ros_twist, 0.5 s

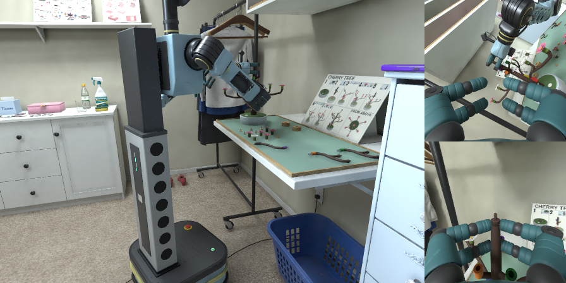R 557 2 1129, 100 -2 -1, -2 -100 0, 5, tips 19 -10 107, 19 11 107, -19 13 108, -19 -11 108. L 422 202 1095, 42 -89 18, -32 -33 -89, 20, tips 19 18 109, 19 -18 109, -19 -18 109, -19 19 109. Base. Camera -526 -1061 1168, 56 78 -29, 80 -59 -3

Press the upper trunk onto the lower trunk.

right_twist: {linear: {x: 0.001, y: 0.000, z: 0.012}, angular: {x: 0.00, y: 0.00, z: 0.00}}
right_gripper: {position: 0.000}
right_thumb: {thumb_x: 0.000, thumb_y: -0.003, thumb_z: 0.002}
right_index: {index_x: 0.000, index_y: 0.004, index_z: 0.004}
right_middle: {middle_x: 0.000, middle_y: 0.003, middle_z: 0.005}
right_ring: {ring_x: 0.000, ring_y: -0.004, ring_z: 0.006}
left_twist: {linear: {x: 0.001, y: 0.000, z: -0.001}, angular: {x: 0.00, y: 0.00, z: 0.00}}
left_gripper: {position: 0.021}
left_thumb: {thumb_x: 0.000, thumb_y: 0.000, thumb_z: 0.000}
left_index: {index_x: 0.000, index_y: 0.000, index_z: 0.000}
left_middle: {middle_x: 0.000, middle_y: 0.000, middle_z: 0.000}
left_ring: {ring_x: 0.000, ring_y: 0.000, ring_z: 0.000}
cmd_vel: {linear: {x: 0.000, y: 0.000}, angular: {z: 0.000}}
